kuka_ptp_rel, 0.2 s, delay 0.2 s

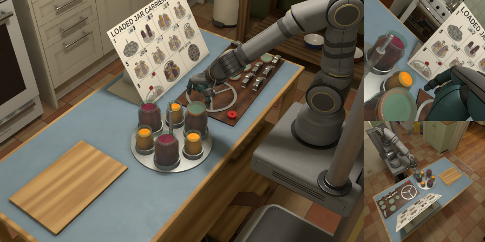R joints -7 -2 22 136 -57 27 87, 407 126 944, 2 -1 -100, 98 -18 2, 47, tips 13 -2 104, 12 80 106, 5 37 56. Torso joints 536. Base. Camera -148 986 1816, 42 -59 -69, -81 -59 0

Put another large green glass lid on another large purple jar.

PTP_REL {A1 -3.52, A2 -0.80, A3 -13.32, A4 -2.44, A5 18.98, A6 -1.20, A7 -29.55}
GRIP(49.1)
SET_middle({middle_x 0.0, middle_y 0.2, middle_z 1.0})
